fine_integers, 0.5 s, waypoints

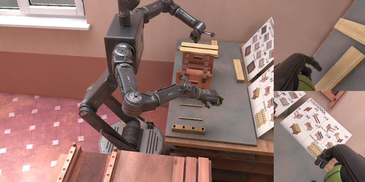R 519 -260 940, 33 10 -94, 90 27 34, 35, tips 15 22 124, 24 72 125, 7 72 125, -10 40 66, -22 39 59. L 423 476 851, -24 2 -97, -13 -99 1, 31, tips 14 -18 124, 21 -83 125, 6 -45 63, -10 -43 56, -21 -41 51. Base. Camera 344 -1376 1972, -15 74 -65, 99 16 -4
51854,-26036,93990,17292,23301,4091,3487,1467,2220,12404,2386,7224,12550,665,7190,12483,-977,3990,6580,-2174,3914,5926,42342,47587,85118,-31053,1995,3773,3052,1382,-1832,12445,2103,-8255,12516,615,-4513,6287,-1021,-4294,5632,-2134,-4147,5127,0,0,0

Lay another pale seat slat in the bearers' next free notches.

51852,-26044,93993,17298,23301,4108,3487,1484,2230,12406,2380,7267,12549,662,7195,12480,-981,3988,6539,-2129,3910,5874,42402,48420,84293,-31193,675,3792,3052,1353,-1885,12447,2107,-8261,12513,617,-4438,6265,-1058,-4246,5577,-2127,-4089,5138,-9,-4,1
